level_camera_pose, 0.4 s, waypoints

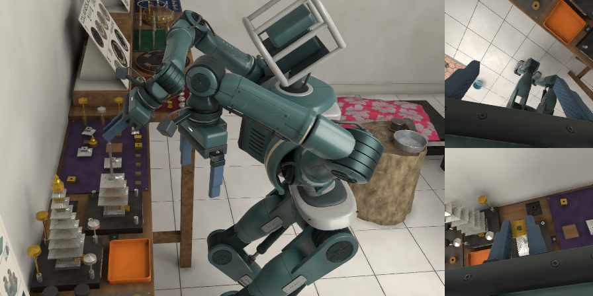R -239 660 1051, -71 70 -10, -13 1 99, 21. L -11 586 796, -2 100 -3, -50 2 87, 110. Base. Camera 923, 3 55 84, 100 -6 0
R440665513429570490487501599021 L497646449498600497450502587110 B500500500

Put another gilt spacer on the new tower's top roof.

R440678513429570490487501599000
